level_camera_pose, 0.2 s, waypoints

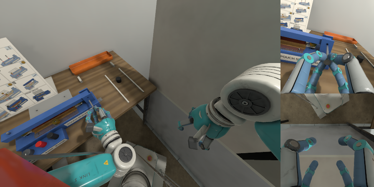R 180 327 82, 1 100 0, 10 0 100, 61, tips 0 -37 123, 38 0 123, 0 37 123, -37 0 123. L -188 360 165, -62 6 78, 37 -86 36, 9, tips 0 11 122, 11 0 122, 0 -12 123, -12 0 122. Base. Head 20 55. Camera 456, 0 82 57, 100 0 0
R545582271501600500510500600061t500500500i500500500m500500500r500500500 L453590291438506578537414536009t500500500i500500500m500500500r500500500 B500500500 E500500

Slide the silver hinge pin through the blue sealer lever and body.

Ri501500500m500501500 L453591292438506578537414536000t499483490i477502484m497524485r524502484
